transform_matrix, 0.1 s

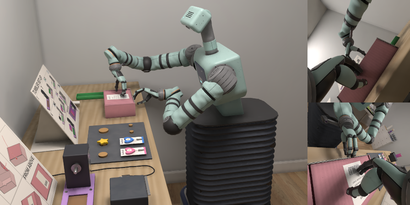R 551 -119 88, 19 -6 -98, -47 87 -14, 50, tips 13 8 105, 18 70 106, 3 71 105. L 463 -92 43, 82 8 -57, -57 16 -80, 20, tips 13 -24 105, 18 -56 105, 4 -57 106. Base. Camera 589 1640 690, -11 -93 -36, -99 13 -3
right matrix: -0.861 -0.472 0.189 0.551 -0.489 0.870 -0.056 -0.119 -0.138 -0.141 -0.980 0.088; gripper: 0.050; thumb: 0.013 0.008 0.105; index: 0.018 0.070 0.106; middle: 0.003 0.071 0.105
left matrix: -0.032 -0.574 0.818 0.463 -0.984 0.162 0.075 -0.092 -0.176 -0.803 -0.570 0.043; gripper: 0.020; thumb: 0.013 -0.024 0.105; index: 0.018 -0.056 0.105; middle: 0.004 -0.057 0.106
base: 0.000 0.000 0.000

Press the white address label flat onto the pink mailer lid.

right matrix: -0.861 -0.471 0.192 0.555 -0.489 0.871 -0.057 -0.119 -0.140 -0.143 -0.980 0.083; gripper: 0.049
left matrix: -0.032 -0.574 0.818 0.463 -0.984 0.162 0.075 -0.092 -0.176 -0.802 -0.570 0.042; middle: 0.004 -0.056 0.106
